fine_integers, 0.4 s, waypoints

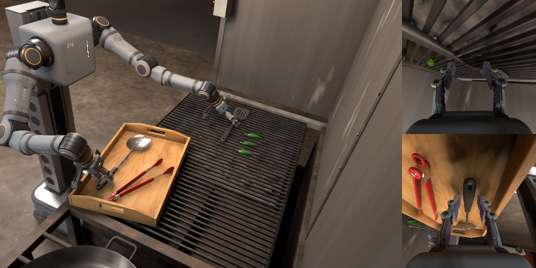R 515 -352 34, 8 43 -90, -99 -10 -14, 38. L 801 281 28, 55 38 -74, -70 69 -17, 62. Camera 1083 -987 869, -26 76 -59, 91 40 11
51528,-35166,3434,-20554,18063,3131,3844,80125,28125,2822,-10048,21899,1640,6246

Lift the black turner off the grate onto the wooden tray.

51524,-35169,3432,-20554,18063,3133,3843,80121,28127,2792,-10050,21906,1630,1906
